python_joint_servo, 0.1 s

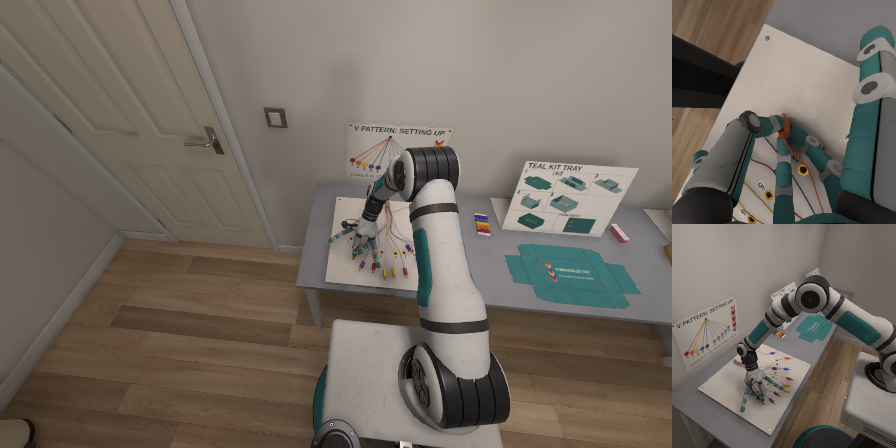R joints -10 59 88 21 63 21, 501 161 852, -50 23 -83, 75 -36 -55, 11, tips 0 -13 147, 106 -34 135, 8 11 147, -8 11 147, -103 -33 138. Torso joints 767. Base. Camera 16 195 1703, 58 6 -81, 10 -100 0
arm.servo_j([-0.177, 1.029, 1.541, 0.366, 1.095, 0.365])
arm.gripper.move(0.011)
arm.move_thumb(0.000, -0.013, 0.147)
arm.move_index(0.106, -0.034, 0.135)
arm.move_middle(0.008, 0.011, 0.147)
arm.move_ring(-0.008, 0.011, 0.147)
arm.move_little(-0.103, -0.033, 0.138)
torso.move(0.767)
base.move(0.000, 0.000, 0.000)

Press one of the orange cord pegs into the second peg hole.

arm.gripper.move(0.000)
arm.move_thumb(0.000, -0.007, 0.144)
arm.move_index(0.100, -0.032, 0.140)
arm.move_middle(0.005, 0.007, 0.145)
arm.move_ring(-0.005, 0.008, 0.144)
arm.move_little(-0.106, -0.034, 0.136)
